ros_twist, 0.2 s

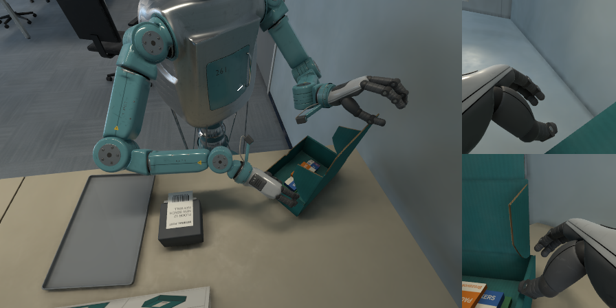R 533 -144 895, 33 65 -69, 94 -23 24, 56, tips 15 11 125, 21 82 126, 4 83 125. L 623 24 1150, 99 -1 -14, -14 0 -99, 43, tips 15 -18 124, 21 -76 126, 4 -76 125. Base. Camera 645 -483 1464, -45 43 -78, 69 72 0

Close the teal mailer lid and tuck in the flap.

right_twist: {linear: {x: 0.001, y: -0.003, z: -0.035}, angular: {x: 0.00, y: 0.00, z: 0.04}}
right_gripper: {position: 0.056}
right_thumb: {thumb_x: 0.000, thumb_y: 0.000, thumb_z: 0.000}
right_index: {index_x: 0.000, index_y: 0.000, index_z: 0.000}
right_middle: {middle_x: 0.000, middle_y: 0.000, middle_z: 0.000}
left_twist: {linear: {x: 0.011, y: 0.003, z: -0.024}, angular: {x: 0.00, y: 0.00, z: 0.03}}
left_gripper: {position: 0.043}
left_thumb: {thumb_x: 0.000, thumb_y: 0.000, thumb_z: 0.000}
left_index: {index_x: 0.000, index_y: 0.000, index_z: 0.000}
left_middle: {middle_x: 0.000, middle_y: 0.000, middle_z: 0.000}
cmd_vel: {linear: {x: 0.000, y: 0.000}, angular: {z: 0.00}}
